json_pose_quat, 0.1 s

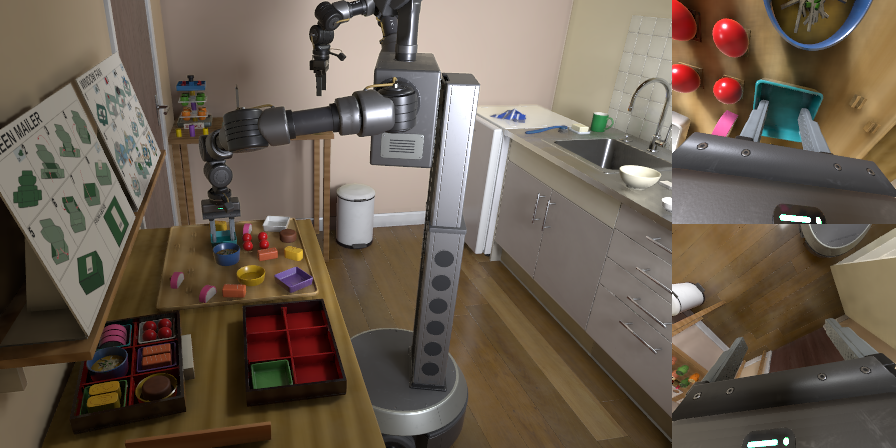R 365 -483 348, 0 0 -100, 0 100 0, 110. L 570 208 26, 0 0 -100, 93 37 0, 43. Base. Camera 79 1567 753, 9 -90 -43, -99 -11 2
{"right": {"position": [0.365, -0.483, 0.348], "rotation": [0.000, 0.000, 1.000, 0.000], "gripper": 0.110}, "left": {"position": [0.570, 0.208, 0.026], "rotation": [0.001, -0.560, -0.829, -0.002], "gripper": 0.043}, "base": [0.000, 0.000, 0.000]}

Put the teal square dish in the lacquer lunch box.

{"left": {"position": [0.571, 0.208, 0.025], "rotation": [-0.002, -0.560, -0.829, 0.001], "gripper": 0.053}}
